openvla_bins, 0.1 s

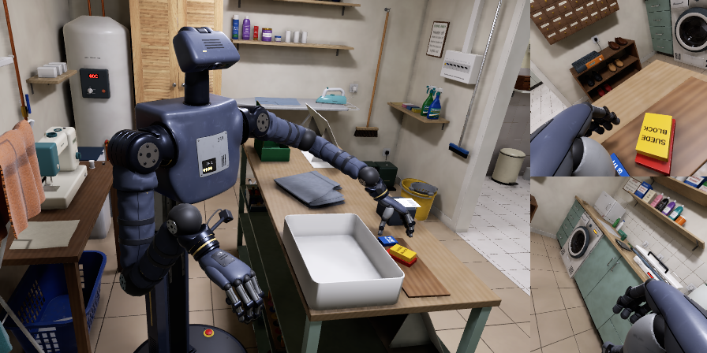R -41 273 790, 20 96 19, 77 -3 -64, 40, tips 15 19 124, 21 74 125, 4 74 125, -12 75 122, -27 77 109. L 464 201 1373, -4 99 13, -100 -4 5, 89, tips 15 5 125, 21 -99 125, 4 -99 126, -13 -99 122, -28 -98 106. Base. Camera 769, 7 -92 -40

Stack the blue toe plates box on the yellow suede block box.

128 128 128 128 128 128 107 128 128 128 128 128 128 128 128 128 128 128 128 128 128 128 127 126 134 130 112 121 236 128 128 128 128 128 128 128 128 128 128 128 128 128 128 128 128 128 128
